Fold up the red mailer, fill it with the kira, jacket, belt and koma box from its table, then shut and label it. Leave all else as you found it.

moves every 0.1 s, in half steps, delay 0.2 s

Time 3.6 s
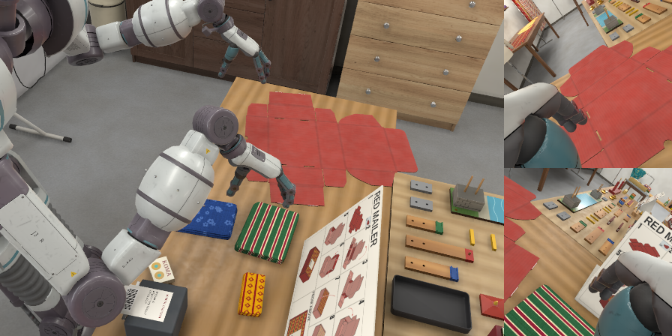C542 R517720471500600500600500490119t521486652i530630654m506630655e428725398 L506716610500600500401500510119t521513652i530370654m506370654e374700613

hold
R498500492500498500500t500503501i500497501m500496500e502494479 L504500481500504500500t500497501i500503501m500504500
R496498478499494497500t500507501i500493501m500493500e499490458 L508498450499512497500t500493501i500507501m500507500
R493496464501492496500t500510501i500490501m500490500e490492447 L512496419498518496500t500490501i500510501m500510500
R491498460502492497500t500511500i500489500m500489500 L513496403498520496500t500489500i500510500m500511500
R490496452502490497500t500510500i500490500m500489500 L519494392496524495500t500490500i500510500m500511500
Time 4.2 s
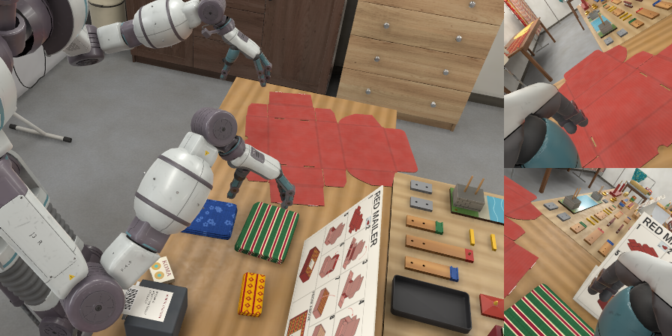C542 R517720468501600499600499493112t521491653i530624655m506625654e428723394 L507716604501600500401501515113t522509653i530376655m506375654e374700613

R487496440501486496500t500510500i500490500m500489500 L520496383496526495500t500489500i500510500m500511500
R484494431500482493500t500511500i500490500m500489500 L522496377495528494500t500489500i500511500m500511500
R484494428500482493500t500511500i500489500m500489500 L519496373495528494500t500489500i500510500m500511500e545516484
R483494425502482494500t500512500i500489500m500489500 L521494371495528494500t500489500i500510500m500511500e551518482
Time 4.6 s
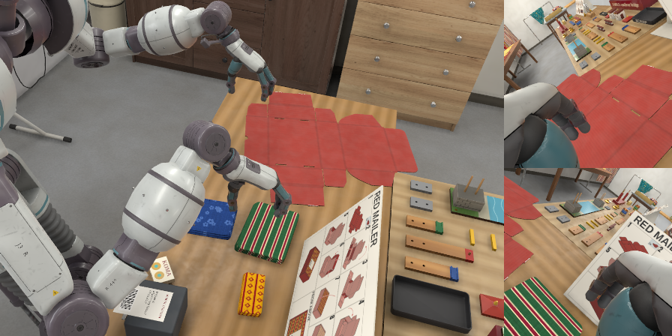C542 R514719458504600500600496501086t522504653i530611655m506611654e423723382 L511715581504600498405504532086t522495653i530389655m506389654e380701612

R483494425502482494500t500511500i500489500m500489500 L521494371496528495500t500489500i500511500m500511500e558518479
R484494424502484494500t500510500i500489500m500489500 L521496374496528495500t500490500i500511500m500511500
R486494425502484494500t500509500i500495500m500495500e445468411 L521496374495528494500t500491500i500505500m500505500
R485496427502482494500t500502500i500495500m500495500 L522496372495528494500t500498500i500505500m500505500
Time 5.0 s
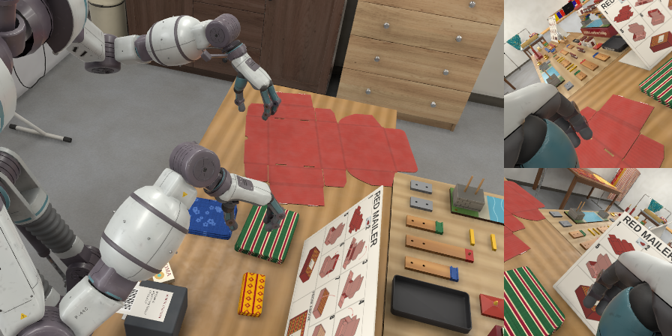C542 R511717442509600502599490514059t521518653i530597655m506598655e413720365 L515714555507600495413508549059t522482653i530402655m506403655e390704609

R484496428502482494500t500502500m500496500 L522494372495528494500t500498500i500504500m500503500e570524458
R485496437502486494500t500498500i500499500m500499500 L520496378495528494500t500497500m500503500e568526454
R489496449501488496500t500507499i500494499m500498499 L518496389495526494500t500493499i500505499m500502499e563524451
R492496458501490496500t500501500i500499500m500499500 L516494402496522495500t500499500i500501500m500501500e556518454
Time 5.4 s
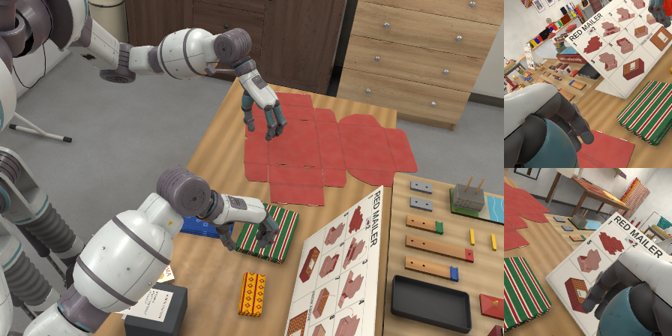C542 R508716428514599504596486525047t522523653i530591655m506591655e402713347 L520713529509599491425513565048t522477653i530409655m506409654e404708602

R493496464502492497500t500502500i500498500m500499500 L516496414496520495500t500498500i500502500m500501500e549514456
R494500474501494498500t500507499i500496499m500497500 L509500438497514498500t500501500i500498500e533512469
R496502488t500501500i500501500m500500501 L503500471
R499500497m500501500 Lt500501500
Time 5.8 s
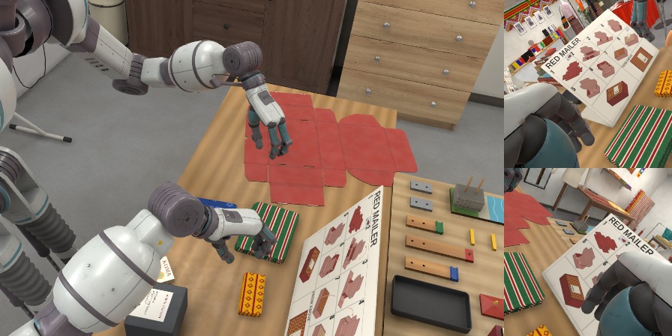C542 R507715419516599506593483532043t521525653i530589655m506590654e394707337 L523713509511599487437517576042t522473653i530412655m506410654e416712593

Rm500501500 Lm500499500
hold
hold
Rt500499500
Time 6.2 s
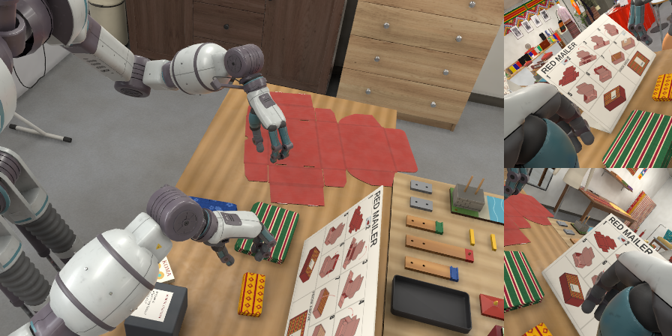C542 R507715419516599506593483532042t521527653i530589655m506590654e393706336 L523713508511598486438517576043t522474653i530410654m506410654e419713591

B500501500
B500503500
B500506499
B499508499
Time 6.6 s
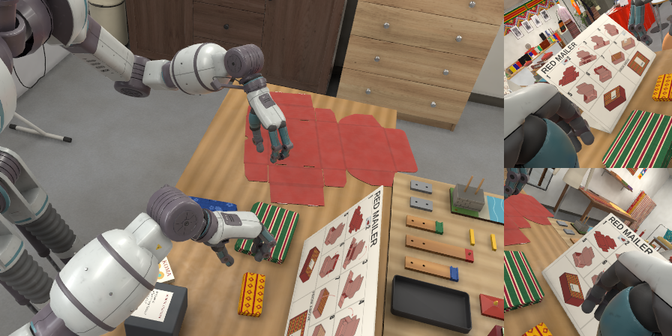C542 R507715419516599506593483532043t521526653i530589655m506590654e393706336 L523713508511598486438517576044t522474653i530410654m506410654e418713591

B499510498
B499512498
B499514498
B499516498
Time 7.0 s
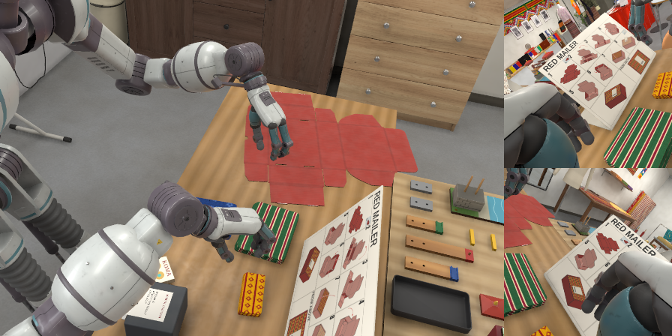C542 R506715422516599506593483532043t521526653i530589655m506590654e393706339 L524713511511598486438517576044t522474653i530410654m506410654e419713594

B499519498
B499521497
B499523497
B498524497
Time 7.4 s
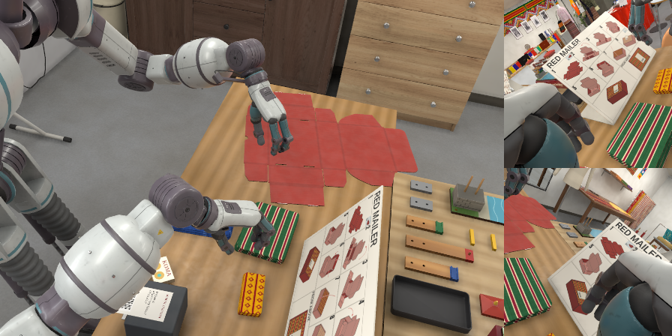C542 R507715428516599506593483531043t521526653i530589655m506590654e392706345 L524713516511598486438517577044t522474653i530410654m506410654e420713600

B498526497
B498528496
B498530496
B498531496
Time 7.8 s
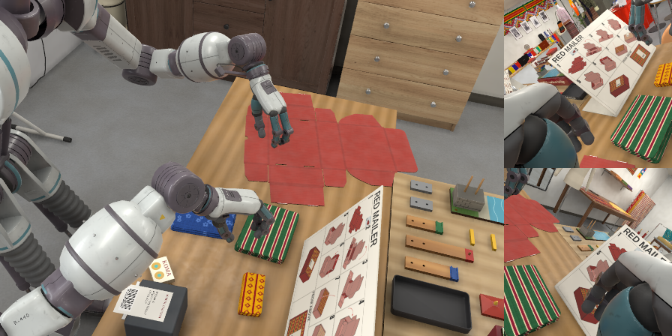C542 R506715436516599505594483531043t521526653i530589655m506590654e391706354 L525713525510598486439517577044t522474653i530410654m506410654e421713609

B498533496
B498534495
B498536495
B498537495
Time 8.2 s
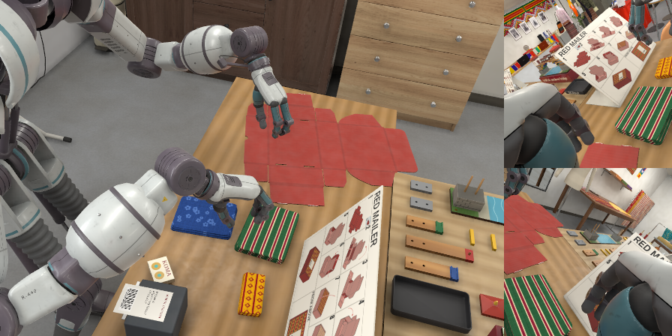C542 R507715448516599505594483529043t521526653i530589655m506590654e391706367 L526713536510598486440517578044t522474653i530410654m506410654e424713621

B498538495
B497539495
B497540494
B497541494
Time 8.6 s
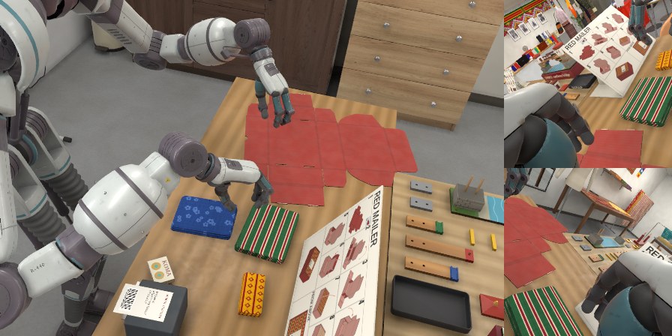C542 R507715461516599505594483528043t521526653i530589655m506590654e390706381 L528713549510598486441517579044t522474653i530410654m506410654e426713636

B498542494
B498542495
B498542495
B497543494
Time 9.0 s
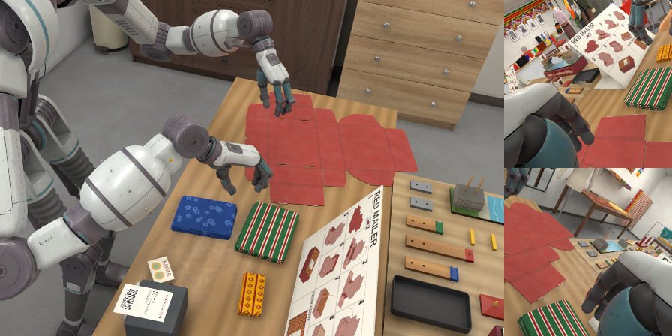C542 R507715476517598505595483527043t521526653i530589655m506590654e389706398 L530713563510598486442517580044t522474653i530410654m506410654e430713651

B497544494
B497544494
B497543494
B497543494
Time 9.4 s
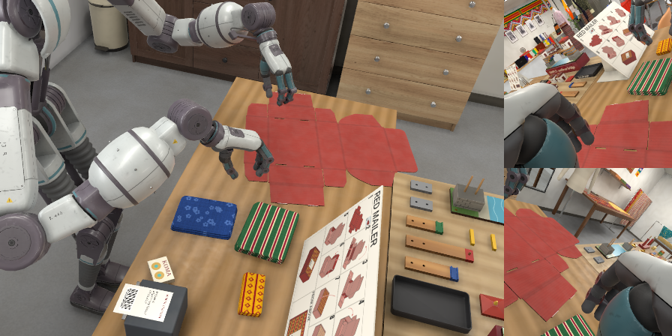C542 R508715491517599504595483525043t521526653i530589655m506590654e389706415 L532713578510598486444517581044t522474653i530410654m506410654e434713668

B498543494
B498543494
B497543494
B497542495
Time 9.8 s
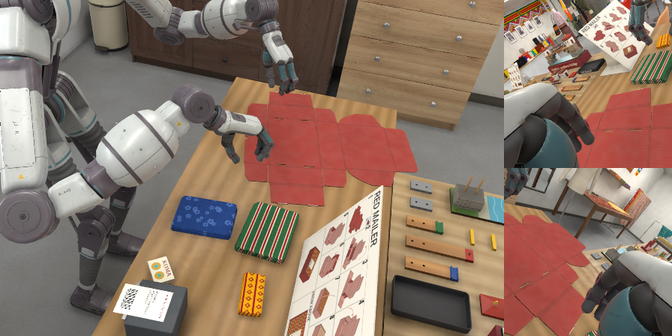C542 R509715506517599504596483523043t521526653i530589655m506590654e388706432 L535713593509598485445517582044t522474653i530410654m506410654e438713684

B497541495
B498540495
B498540494
B498539495
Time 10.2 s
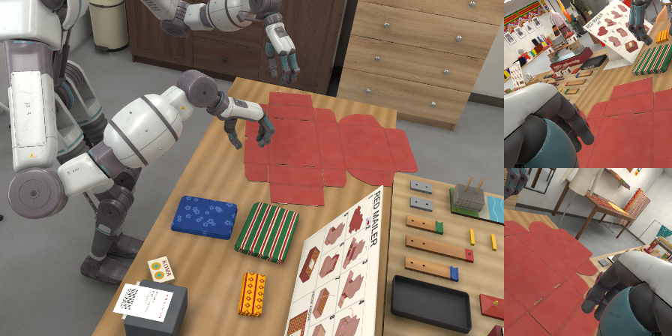C542 R511715521517599504596483522043t521526653i530589655m506590654e389706449 L537713608509598485446517583044t522474653i530410654m506410654e442713700

B497537495
B497536495
B498535495
B498534495
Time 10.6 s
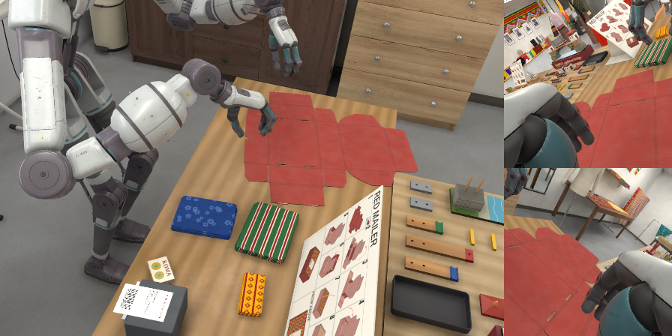C542 R512715535517599503596483520043t521526653i530589655m506590654e389706465 L540713621509598485448517583044t522474653i530410654m506410654e446713715

B498532496
B498530496
B498528496
B498527496
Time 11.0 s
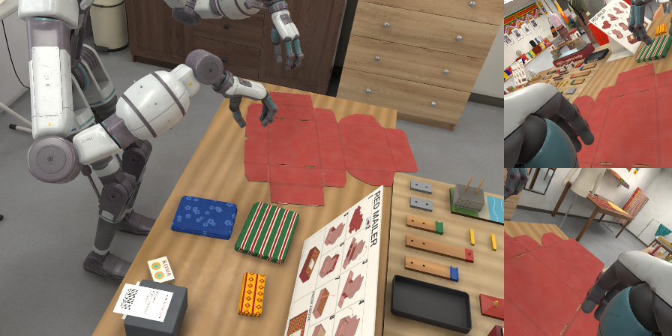C542 R514715546517599503597483519043t521526653i530589655m506590654e389706478 L543713632509598485449517584044t522474653i530410654m506410654e450713728

B498526497
B499524497
B499521497
B499519497
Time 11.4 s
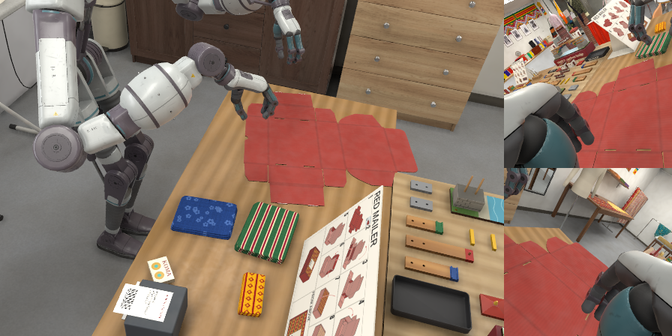C542 R515715556517599503597483518043t521526653i530589655m506590654e390706489 L544713641509598485449517585044t522474653i530410654m506410654e453713738

B499517498
B499515498
B499513498
B499511499
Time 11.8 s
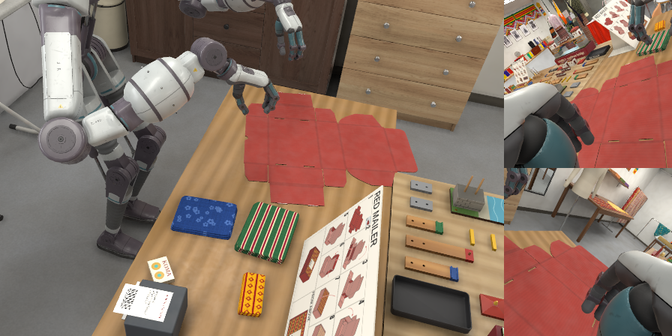C542 R516715562517599503597483518043t521526653i530589655m506590654e391706497 L546713648508598485450517585044t522474653i530410654m506410654e455713746

B499509499
B500507499
B500504499
hold
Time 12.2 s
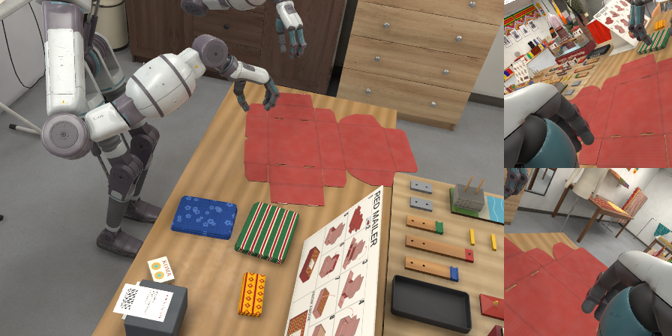C542 R516715566517599503597483517043t521526653i530589655m506590654e391706502 L547713651508598485450517585044t522474653i530410654m506410654e456713750

hold
hold
R520504485500496500500 L508504491
R544508472501490498500 L520510482498502499500
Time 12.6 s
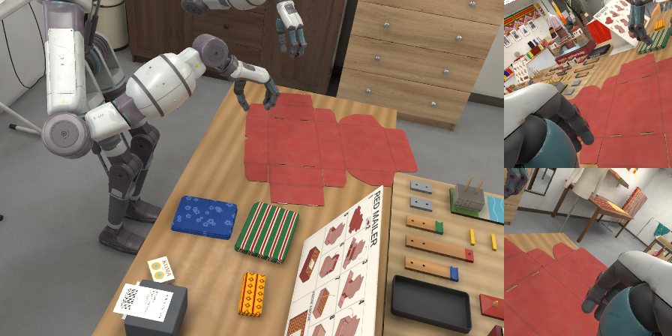C542 R516715566517599503597483517043t521526653i530589655m506590654e391706503 L547713652508598485451517585044t522474653i530410654m506410654e457713751

R573514453502484497500 L533516469
R588520442502482497500 L543520459497504498500
R600520432502480497500 L551526447495506497500
R604520430502478494500 L557530442495506497500
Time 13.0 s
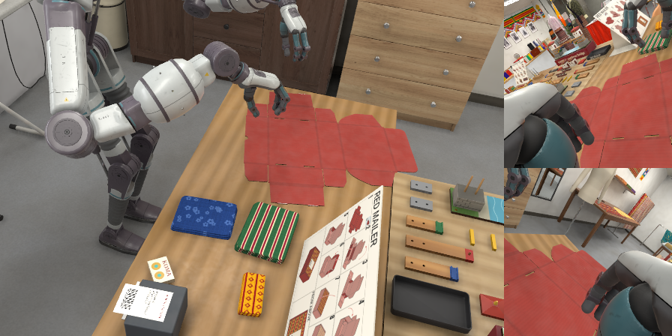C542 R527717560518598505595482525043t521526653i530589655m506590654e394704501 L552715647509598484451518585044t522474653i530410654m506410654e459713748

R607520428502476494500 L561530440495504497500
R607522428502476494500 L562530441495504497500
R607520428503478495500 L563536444495506497500e531508437
R606522430503478495500 L561542450495506497500e527508439
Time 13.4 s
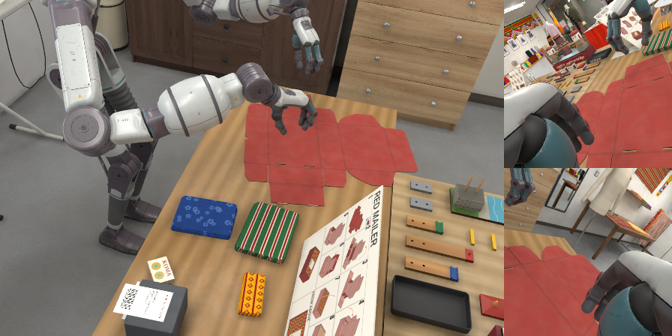C542 R548721546519598509590479539043t521526653i530589655m506590654e407698499 L563721636509598480455522587044t522474653i530410654m506410654e467715737

R604530430502480494500 L559554467
R597544436501482496500 L553564483498502496500
R583562446501486496500 L544566499
R567572459499492497500 L533556508
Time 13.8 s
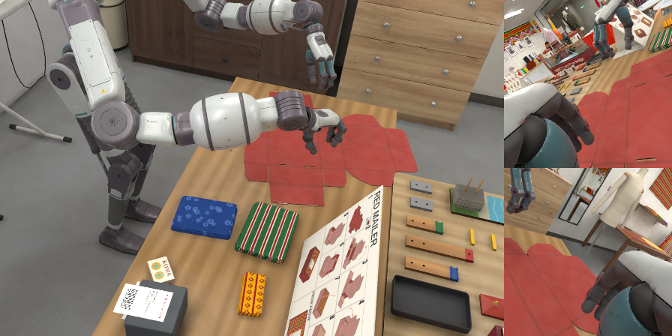C542 R569727532520597514582475551043t521526653i530589655m506590654e425694502 L576730627510597478458524588044t522474653i530410654m506410654e474716725

R544570472 L521544512
R527546485 L512528508
R510524492 L505512503
hold
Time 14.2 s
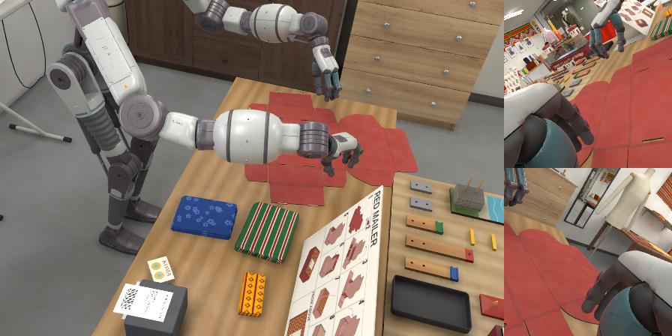C542 R581740524520597516579474556043t521526653i530589655m506590654e440693511 L582741628511597477459525588044t522474653i530410654m506410654e475716722

R498502499
hold
R502502501 L502502501
R502510501 L502510501
R500520500 L502520501
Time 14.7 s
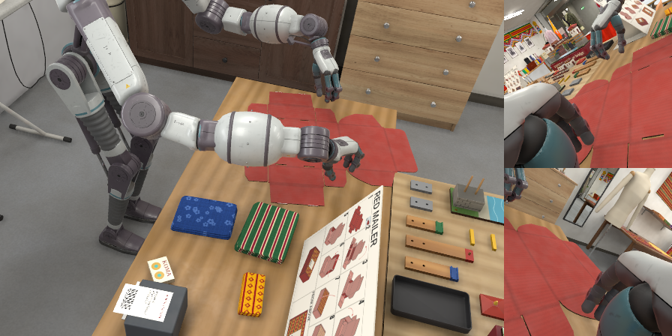C542 R582742523521597515579474555043t521526653i530589655m506590654e442694512 L582742628511597477459526588044t522474653i530410654m506410654e475716722

R498536499 L501536498
R500544500 L501544498
R500540500 L501540498
R500528500 L500528500
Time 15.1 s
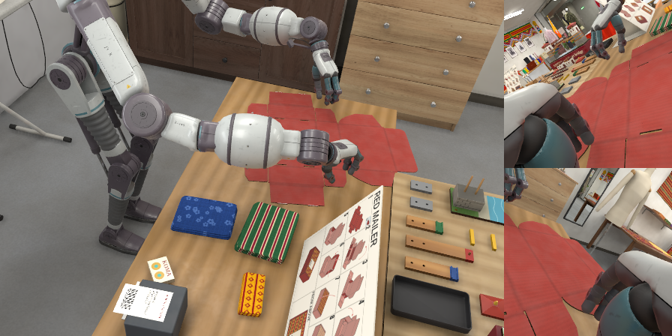C542 R582746524521597515579474555043t521526653i530589655m506590654e442695514 L583746628511597477459526588044t522474653i530410654m506410654e474717721

R500514500 L500514500
hold
hold
hold
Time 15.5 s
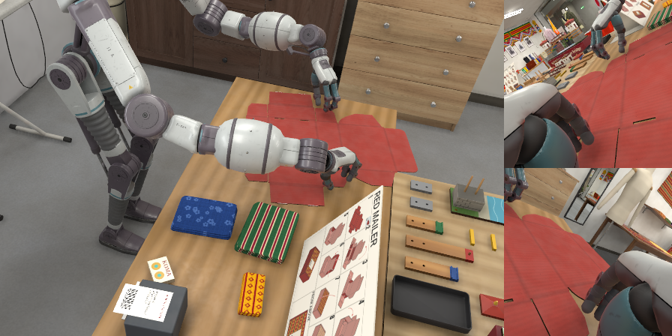C542 R582752523521597515579474555043t521526653i530589655m506590654e443696516 L583752628511597477459525588044t522474653i530410654m506410654e473718720

hold
R500502500 L500502500
R500504500 L500502500
R500504500 L500504500
R500504500 L500504500
hold
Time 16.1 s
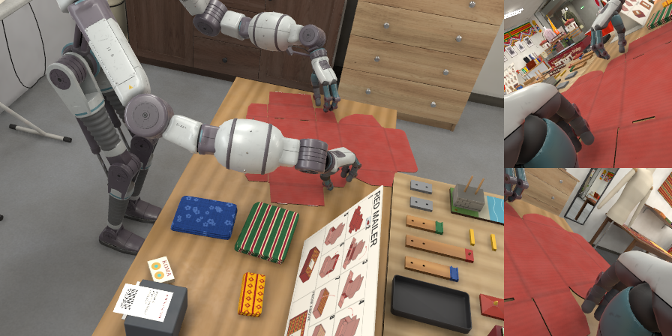C542 R582753524521597515579474555043t521526653i530589655m506590654e443696516 L583752628511597477459525588044t522474653i530410654m506410654e473718720

hold
L500502500
hold
L500504500
Rt500499501
hold
Lt500501501
Lt500502501
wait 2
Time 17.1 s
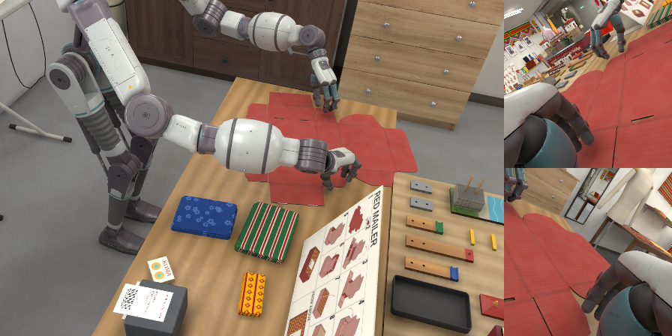C542 R582753524521597515579475555042t521527654i530589655m506590654e443696516 L583753628511597477459525588043t521473653i530410654m506410654e473718720

R496506502 L497504498497500501500
R486506510501500498500t501498500 L490504493
R471504521 L482504495t501503500
R452504535 L472504502
R441504544 L465504520
R433504549t502497500 L462504534t503504500
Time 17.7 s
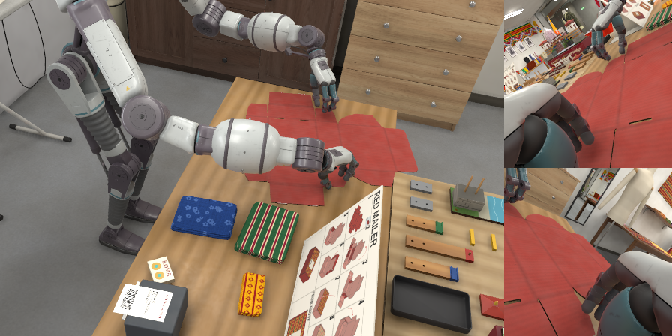C542 R580753525521597515579474555041t520528653i530589655m506590654e439698515 L581753628511597476459526587043t520473653i530410654m506410654e472719720

R432504553t503496500 L461504546
R432504553 L462504549t503504501
R432504553 L461504551t502504501
R432504553t503498501 L460504548
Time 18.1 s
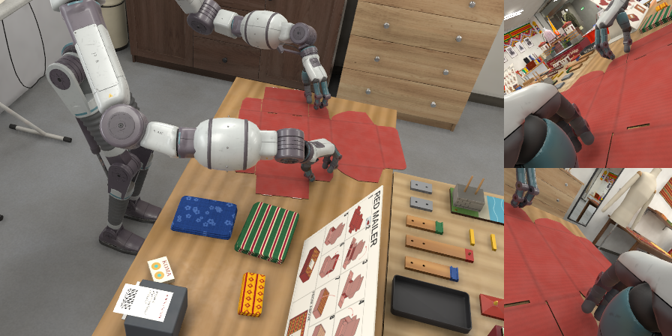C542 R567753534522597514579474555043t520526653i530589655m506590654e425703511 L574753633511597477459526587043t521473653i530410654m506410654e465720728

R430504549 L458504547
R426504544t503499501 L455504544t500504501
R423506535 L450506538
R419504527 L445504530
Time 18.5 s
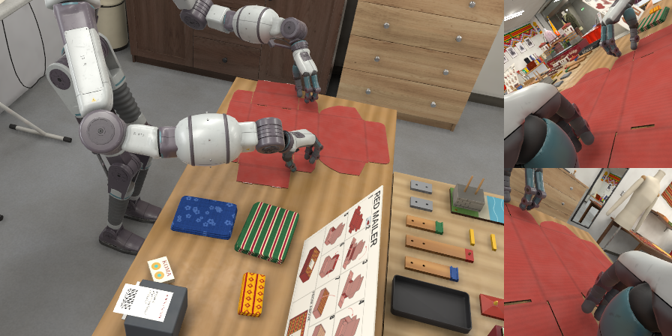C542 R553753544522597514579474556044t521525653i530589655m506590654e412706508 L566753643511597476459526587044t522474653i530410654m506410654e457720737

R418504521 L441504523
R417504518 L437504517
R415504517t501497500 L437504515t501505500
R415506517t500497500 L438504513
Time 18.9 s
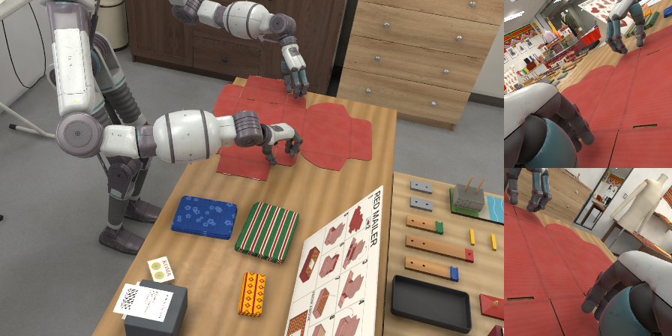C542 R538753550522597514579474555042t523527653i530589655m506590654e397707504 L555753649511597476459526587043t521473653i530410654m506410654e448720746

R415506517 L439504511
R417504516t500496501 L439504511
R422504515t500495501 L444504510
R433504512 L457504507
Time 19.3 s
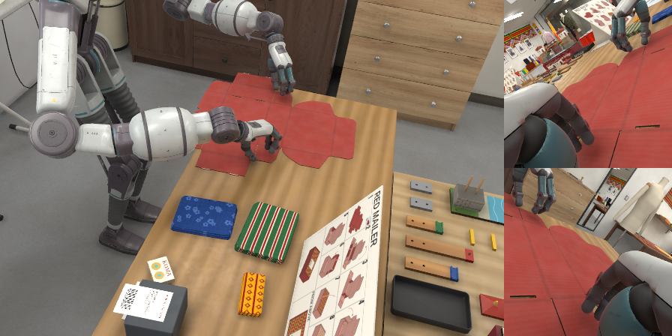C542 R521753554522597515579474555041t522528653i530589655m506590654e382704501 L542752652511597476459526587045t521475653i530410654m506410654e438719753

R456506508 L473504504t501503501
R478506504t500495500 L489504502
hold
hold
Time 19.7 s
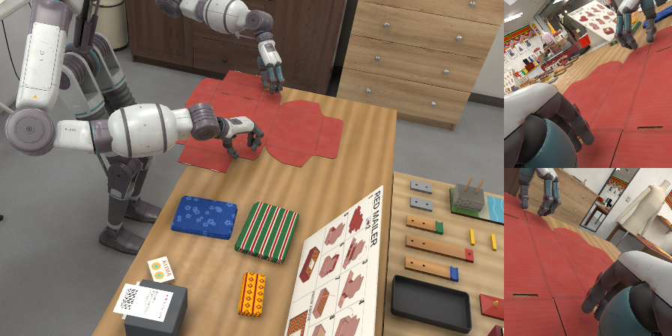C542 R508753556522596515579474556042t521527653i530589655m506590654e370700498 L534752653511597476459526588045t521475653i530410654m506410654e431718757

hold
R500494500t501495501 L500494500t501502500
R500482500 L500482500
R504462498 L504462501t500501500
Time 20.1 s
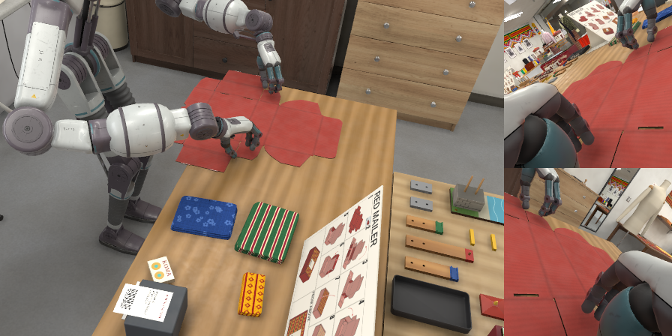C542 R507753556521597515579474556042t521527653i530589655m506590654e369700497 L533752653511597476459526588045t521475653i530410654m506410654e430718757

R504452498t500502500 L506452499t499498500
R506454499t500504500 L506454499
R503470499 L503470499
R500486500 L502484501
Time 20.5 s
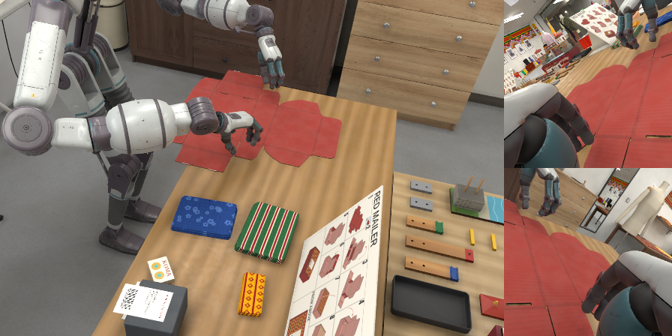C542 R508746556521597515579474556047t522522654i530589655m506590654e370698496 L534746653511597476459526588046t522476654i530410654m506410654e432717758

R500496500 L500494500
R500500500
hold
hold
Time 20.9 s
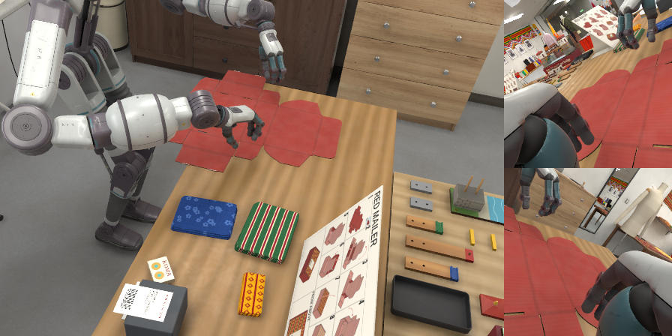C542 R508742556521597515579474556043t522526654i530589655m506590654e371696494 L534742653511597476459526588045t521475654i530410654m506410654e434716759

B493500500
B482500500
B467500500
B455499500
B444499500
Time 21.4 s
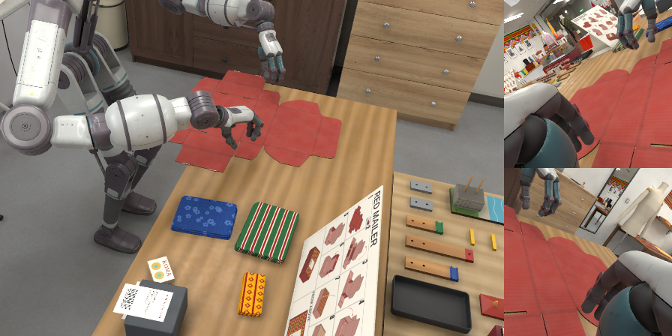C542 R506743556521597515579474556043t522526654i530589655m506590654e368696495 L533742653510597476459526588045t521474654i530410654m506410654e431716760

B437499501
B433499501
B433499500
B435499500
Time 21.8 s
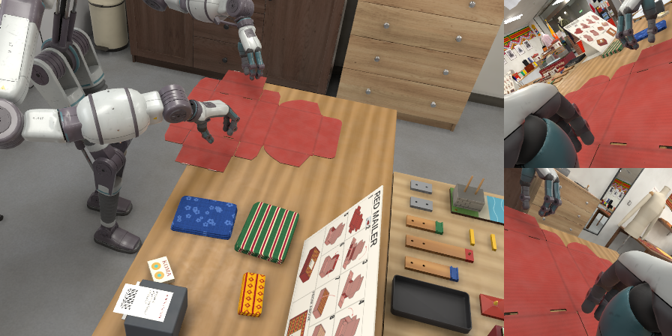C542 R485742562521597515579474556043t522526654i530589655m506590654e348696500 L511742659511597476459526588045t521474654i530410654m506410654e411716765

B440499500
B448499501
B459499500
B471499500
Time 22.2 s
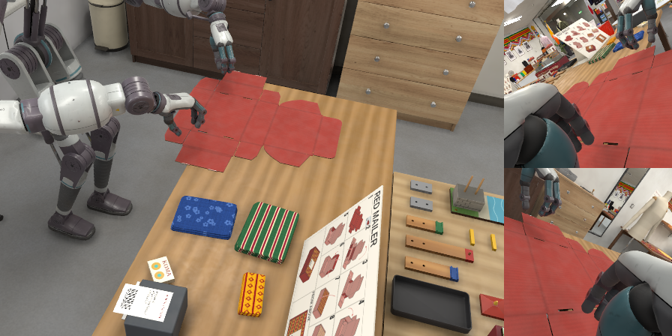C542 R459742569522596515579474556043t522526654i530589655m506590654e322697507 L485741666511596476459526587045t521474654i530410654m506410654e385716771

B485500500
hold
L506504499499500502500
hold
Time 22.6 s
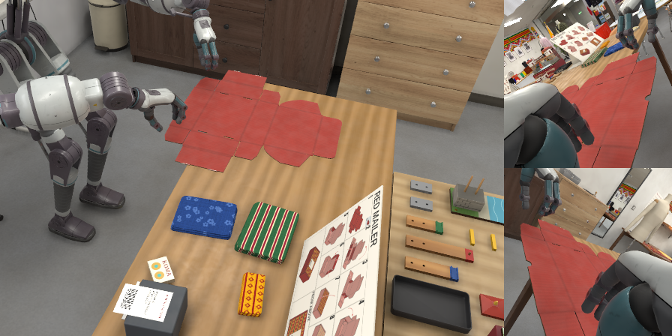C542 R446741572522596515579473556043t522526654i530589655m506590654e309697510 L471741669511596476459526587045t521474654i530410654m506410654e372716775

hold
hold
hold
hold
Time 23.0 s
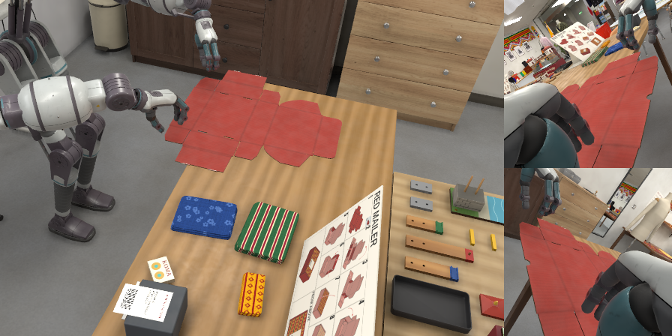C542 R447742572521597515579474556043t522526654i530589655m506590654e310697510 L473742669511596476459527587045t521474654i530410654m506410654e372716775

hold
R515496506502506497500 L517500485503504499500
R531490514502514494500 L535498466506510502500
R557482527505524489500 L560496441511518502500
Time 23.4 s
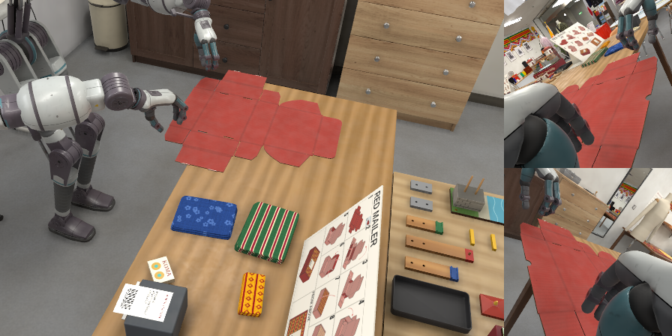C542 R447742572521597515579474556043t522526654i530589655m506590654e310697510 L472742669511596476459527587045t521474654i530410654m506410654e372716775

R576476535506534485500 L577496427515522503500
R582476544506538480500 L587494416515526503500e635494409
R571478549506542480500e522606631 L587494416515526503500e632486399
R543486558506542477500e499594635 L586494413515526503500e628478391
